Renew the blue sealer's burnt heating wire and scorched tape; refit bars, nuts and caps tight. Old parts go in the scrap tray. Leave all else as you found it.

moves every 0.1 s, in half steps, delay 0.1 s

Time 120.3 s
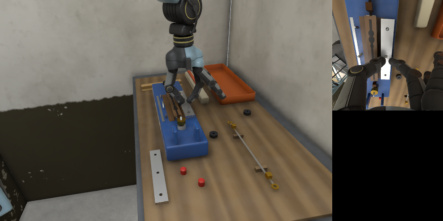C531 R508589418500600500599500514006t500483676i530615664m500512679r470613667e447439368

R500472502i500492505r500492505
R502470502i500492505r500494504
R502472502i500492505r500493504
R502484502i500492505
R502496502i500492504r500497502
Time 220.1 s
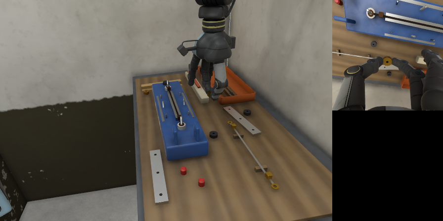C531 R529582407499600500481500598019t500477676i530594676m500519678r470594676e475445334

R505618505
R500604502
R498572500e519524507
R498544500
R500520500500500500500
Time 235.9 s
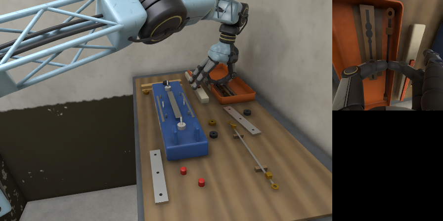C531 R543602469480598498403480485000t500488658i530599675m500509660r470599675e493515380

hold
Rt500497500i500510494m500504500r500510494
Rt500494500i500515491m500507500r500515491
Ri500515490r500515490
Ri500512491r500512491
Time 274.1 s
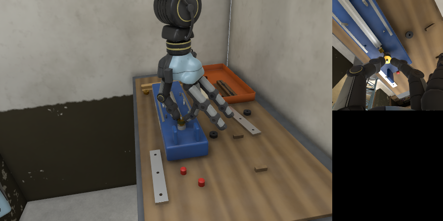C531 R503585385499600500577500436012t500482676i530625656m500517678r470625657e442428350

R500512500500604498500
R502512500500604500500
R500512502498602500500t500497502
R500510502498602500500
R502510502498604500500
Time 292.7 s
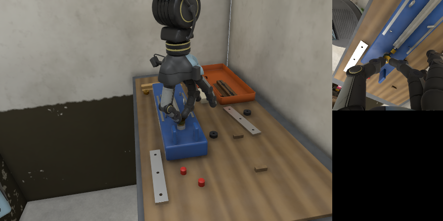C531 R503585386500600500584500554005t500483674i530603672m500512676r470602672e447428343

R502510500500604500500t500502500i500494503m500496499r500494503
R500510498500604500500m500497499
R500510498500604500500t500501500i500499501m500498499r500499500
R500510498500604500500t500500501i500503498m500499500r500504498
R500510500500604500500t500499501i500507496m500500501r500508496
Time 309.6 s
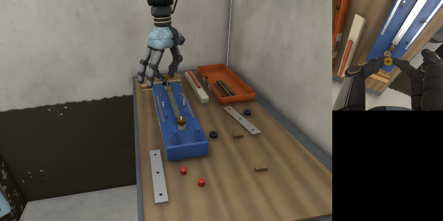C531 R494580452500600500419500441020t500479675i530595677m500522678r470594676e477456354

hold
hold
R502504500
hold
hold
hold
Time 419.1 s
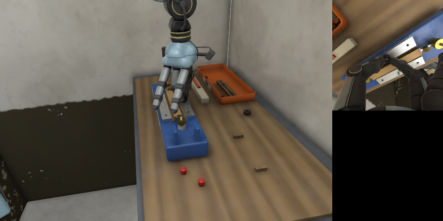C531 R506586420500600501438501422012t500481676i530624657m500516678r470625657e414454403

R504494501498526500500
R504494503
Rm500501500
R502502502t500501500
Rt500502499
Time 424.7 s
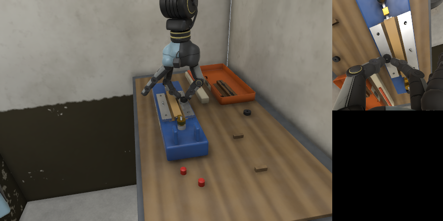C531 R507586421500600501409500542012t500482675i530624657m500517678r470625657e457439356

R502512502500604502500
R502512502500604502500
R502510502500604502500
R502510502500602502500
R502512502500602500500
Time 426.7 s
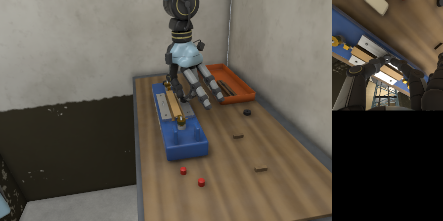C531 R507586420500600500552500415012t500482676i530624657m500517678r470625657e424446391

R502510502498600500500t500497502
R502510502498600500500m500499500e453522537
R502510502498600500500e453524537
R502510502500598498500t500497501e458524534
R504510503500596498500m500499500
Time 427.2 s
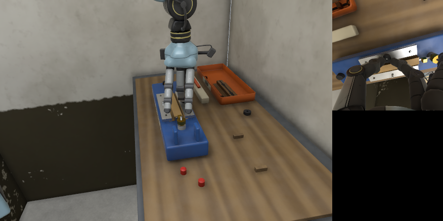C531 R506586420499600500466500406012t500481676i530624657m500517678r470625657e415453401

R504512501498590500500
R506510501498558500500m500499500
R506510499
hold
hold
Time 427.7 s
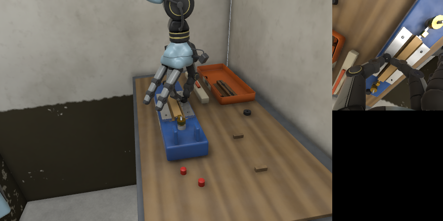C531 R506586421500600500425501434012t500481676i530624657m500516678r470625657e411457406

R507498497t500496501m500502500
R507490497498498502500t500492501m500506500
R506492501500464502500t500488501m500510500
R505496505500426500500t500492500m500509500
R504500501500408500500t500496499
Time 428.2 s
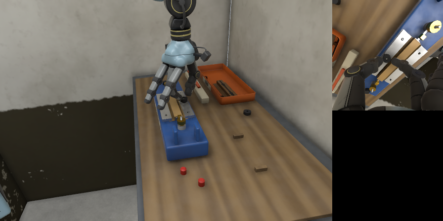C531 R507585420500600500438500422028t500472677i530624657m500523678r470625657e414453402

R502502502500406500500t500500499
R502504502500406500500
R504502503500404500500e517466460
R502504502498404500500
R502504502498404500500
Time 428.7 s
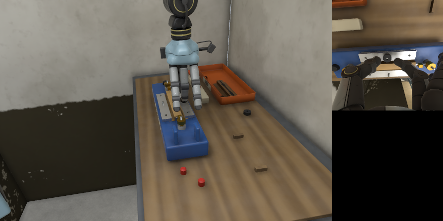C531 R507584420500600500521500402033t500470676i530624657m500527678r470625657e421447394

R502504502500402500500
R504502501500400500500
R502504502500400500500
R502502502500402500500
R502504502500402502500
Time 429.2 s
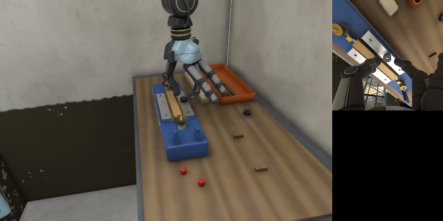C531 R507584420501600500591499458033t500470676i530624657m500527678r470625657e430441384

R502508502500422502500
R502516502500462500500
R500520502
R500522500
R502518500
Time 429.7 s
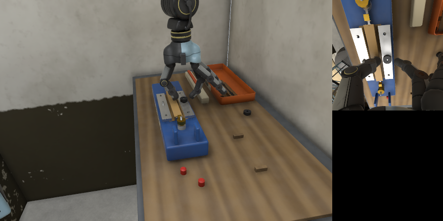C531 R507587420500600500600500501033t500470676i530624657m500527678r470625657e434441381

hold
hold
Rt500503500m500496500
Rt500505500m500495500
Rm500495500
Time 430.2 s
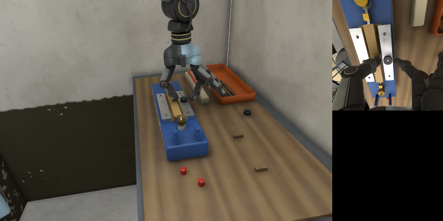C531 R507587420500600500600500500030t500471676i530624657m500524678r470625657e435441381

Rm500495500
Rt500505500m500500499
Rm500501500
Rt500505500
R504512503t500505500
Rt500505500m500499500
Rt500505500
Rt500505500
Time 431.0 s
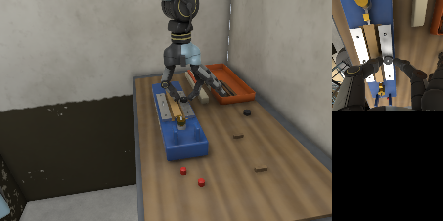C531 R507587420499600500600501500022t500478676i530624657m500524678r470625657e435441381

Rt500503499m500495498
Rt500508497i500496504m500485495r500495504
Rt500514494i500493506m500476491r500493506
R504510501500522498500t500517493i500493506m500474489r500493506
R502510500500562498500i500492506r500492506
R502510500500592500500i500492506m500476490r500492506e456504531
R502510502500602500500i500492506m500478491r500492506e453508537
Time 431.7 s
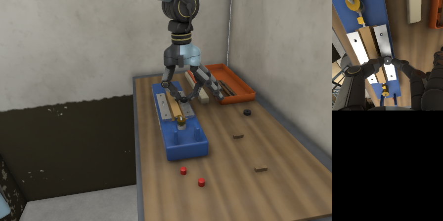C531 R507588420500600501596500472017t500480675i530616664m500520677r470615665e431443385

R502510502498602500500i500492505r500492505e456510533
R502510500498602500500i500492505r500492505e459510530
R500510500500602500500i500492505m500479492r500492504e459512530
R502510500500582500500t500511496i500492504m500485495r500493504
R500512500498544500500t500507498i500497501m500491497r500496502
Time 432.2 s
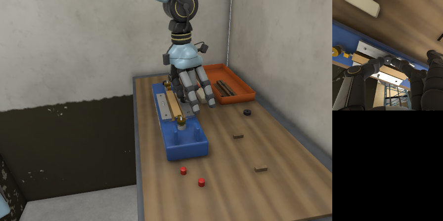C531 R507587420500600501538501407015t500480675i530603672m500519676r470603672e423448394

R502512502498516500500t500503500i500502498m500497500r500502499
R502512500i500509495r500508495
R502512500i500510494r500510494
Rt500502499i500503498m500497499r500503498
Rt500501500i500494503m500499500r500495503
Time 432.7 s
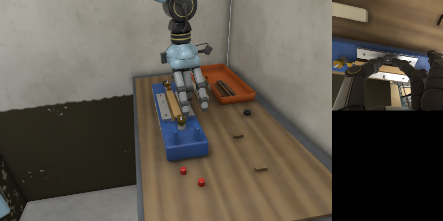C531 R507587420500600500527500404019t500479675i530609669m500521677r470608669e422448395

Rt500499500m500500499r500493504
hold
Rt500499500m500501500
Rt500499500r500499501
R504500501t500498500m500502500
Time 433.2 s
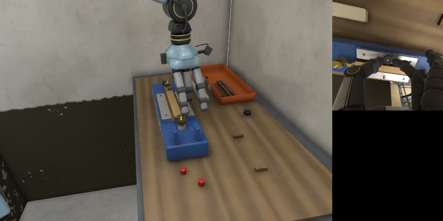C531 R507588420500600500527500404022t500477675i530602672m500523677r470602673e422449395

R504486501m500501500
R502474502
R500470502t500499500i500504498m500499500r500504498
R500478502t500498500i500511493m500500501r500513492
R502490502i500517489m500501501r500515490
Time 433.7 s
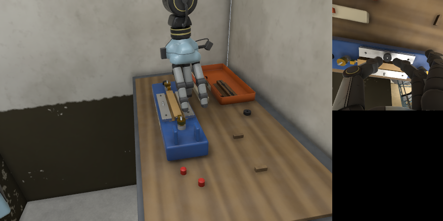C531 R507582420500600500526500404025t500475675i530604671m500523677r470604672e420446393

R504500503i500516489r500513491
Ri500511492r500511491
Ri500506495
Rr500504496
Rt500499500r500505496
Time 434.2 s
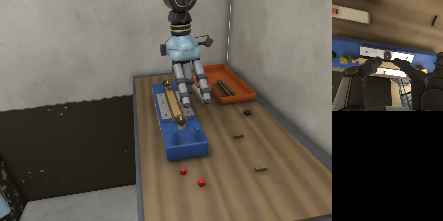C531 R507581420500600500526500404027t500474675i530623658m500524678r470620661e420446393

Ri500501499r500503497
R502502500r500504496
Rr500502498
hold
hold
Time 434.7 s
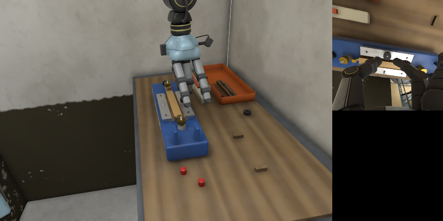C531 R507581420500600500526500404028t500473675i530624657m500524678r470624657e420445393

R514506502500486500500t500498500m500503500
R526510502500470500500
R542514501500450500500
R552514503500436500500
R559516502500428500500
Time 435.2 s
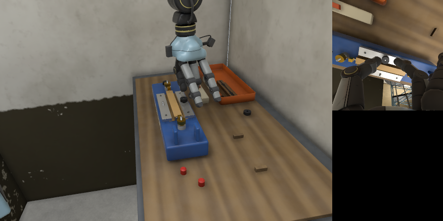C531 R513583420500600500551500414032t500471675i530624657m500527678r470625657e428447391

R562516502500424500500
R562516502500424500500
R562516502500424500500
R562516502500424500500
R562516502500424500500e551510474
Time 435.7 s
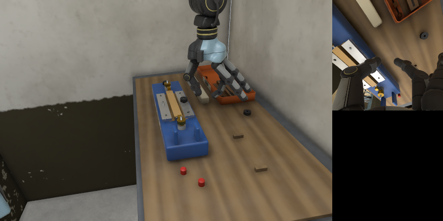C531 R529586420500600499595500468033t500471675i530624657m500527678r470625657e446452386

R561518502500424500500e549510474
R561518502502424500500e549510472
R562516502502424500500e550512468
R562516502500424500500
R562516502500424498500
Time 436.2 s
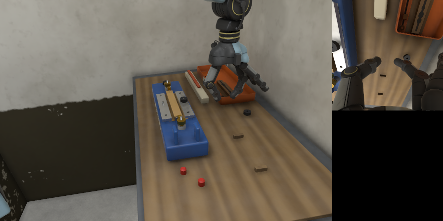C531 R545589420500600500593500537033t500471675i530624657m500527678r470625657e461459380

R561518502500424500500
R561516502500426500500
R556518503502434500500
R540520503502452500500
R524522500500472498500
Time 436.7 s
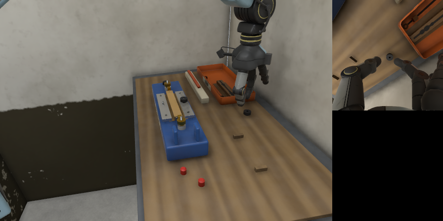C531 R560593420499600500551500586033t500471675i530624657m500527678r470625657e475468373

R510516504500488498500
hold
hold
R502504500500500500500
hold
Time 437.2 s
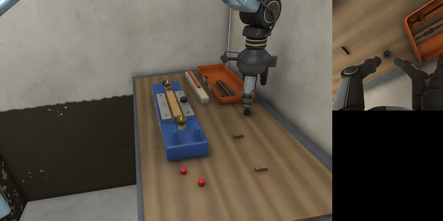C531 R562595420500600500543500590033t500471675i530624657m500527678r470625657e476469373

hold
R500518502
R500534502
R502542502
R502538502
R502534502
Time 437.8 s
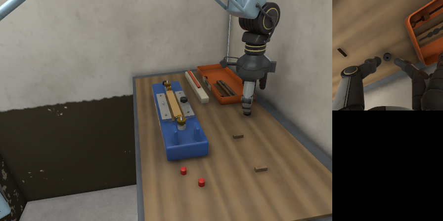C531 R562601420500600500543500590033t500471675i530624657m500527678r470625657e478473374

R502528500
R502518500
hold
Rt500499501
hold
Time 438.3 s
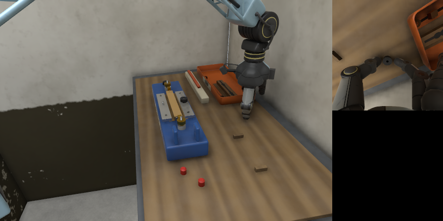C531 R562605420500600500543500590032t500471676i530624657m500527678r470625657e479474374

Rt500500501m500499500
Rt500504500m500496500
hold
Rt500505500m500496500
Rm500496500
Rt500505500m500496500
Rt500506500m500496500
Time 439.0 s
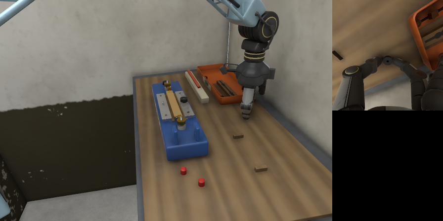C531 R562605419500600500543500590025t500473676i530624657m500522678r470625657e479474375

Rm500496500
Rt500503499m500499500
Rt500505498i500499501m500495498r500499501
Rt500509497i500494505m500490496r500493506
Rt500512496i500493506m500486495
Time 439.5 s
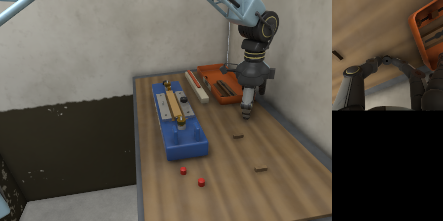C531 R562605419500600500543500590022t500474676i530624657m500519678r470624657e479474375

R501506504t500512496i500492506r500492506
R501486504i500492506r500492506
R501460504i500492506r500492506
R502420502i500492505m500487495r500492505
R496398501500494500500i500492505r500492505
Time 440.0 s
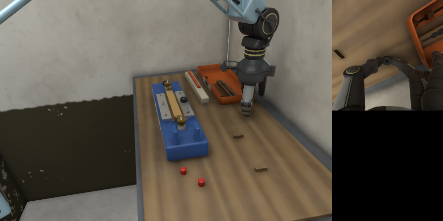C531 R562599420500600500543500590019t500476676i530612667m500518678r470611667e476469373

R471404501500476500500i500492505r500492505
R447428499500454500500i500492505r500492505e448416469
R427462500498438502500i500492504r500492504
R419488501498432502500i500493503
R417504498500428502500
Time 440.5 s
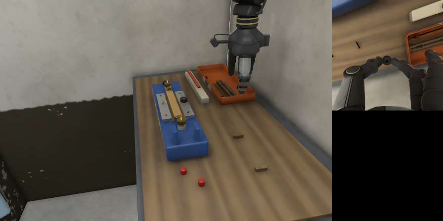C531 R549579420500600500508500600019t500476676i530599674m500518678r470599675e466452366

R415504496500428502500i500497502r500496501
R413504498498428500500
R415504502498428500500
R415502500500428502500
R415502498500428502500
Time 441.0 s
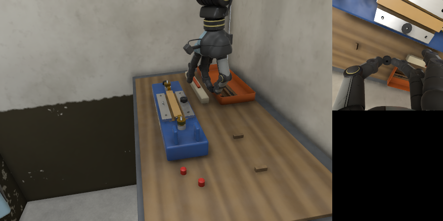C531 R526579419501600500444500583019t500476676i530595676m500518678r470594676e458441358

R415504498500428502500
R415504500500428502500
R415504498498428502500
R415502498498428500500
R417504498500430502500
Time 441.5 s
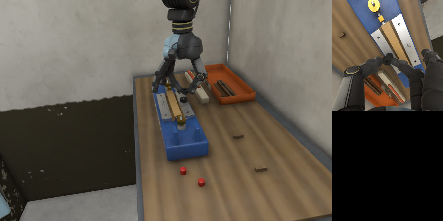C531 R503579418501600500404501529019t500476676i530595677m500518678r470594676e452433351

R425508500500436502500
R449522500500456502500
R473532502500478502500
R491528503500492502500
hold
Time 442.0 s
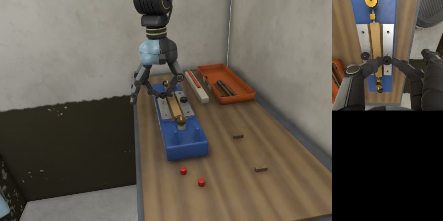C531 R489584418500600500401500488019t500476676i530595677m500518678r470594676e451433350

hold
hold
R504506503
R502508502
R502514502
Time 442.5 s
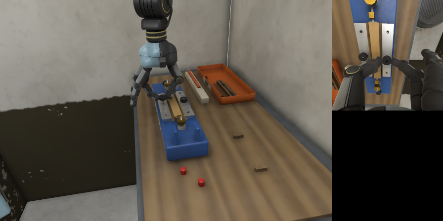C531 R489584418500600500401500488019t500476676i530595677m500518678r470594676e452433350

R502518502
R502514502
hold
hold
R502508500
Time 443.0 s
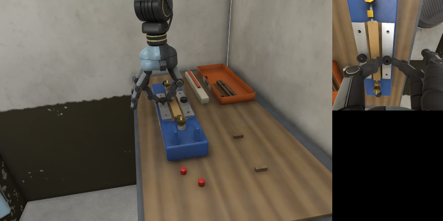C531 R489586418500600500401500488019t500476676i530595677m500518678r470594676e453434351

R502514500500506500500
R502512500500538500500
R502508502500574500500e460486520
R502508502500592500500t500508498m500485494
R500506502500596502500
